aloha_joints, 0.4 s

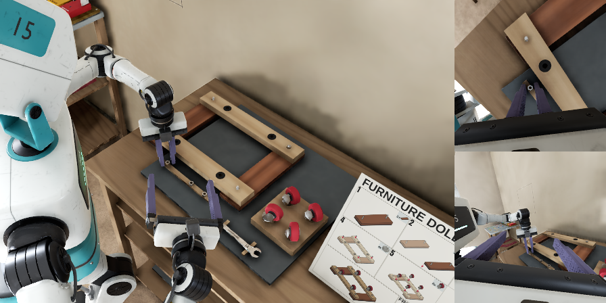R joints 11 57 -8 133 -55 47 -33, 353 -68 255, 15 99 -7, 94 -16 -29, 128. L joints 66 54 -68 125 -100 100 157, 363 216 36, 0 0 -100, 100 -1 0, 22. Torso joints 297. Base. Camera 247 -741 1076, 21 65 -73, 95 -30 1
[1.145, 0.949, -1.181, 2.187, -1.747, 1.740, 2.738, 0.18, 0.188, 0.987, -0.141, 2.318, -0.964, 0.817, -0.574, 1.00, 0.297, 0.000, 0.000, 0.000]

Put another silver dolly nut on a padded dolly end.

[1.140, 0.950, -1.184, 2.187, -1.755, 1.734, 2.736, 0.14, 0.188, 0.987, -0.141, 2.318, -0.964, 0.817, -0.574, 1.00, 0.297, 0.000, 0.000, 0.000]
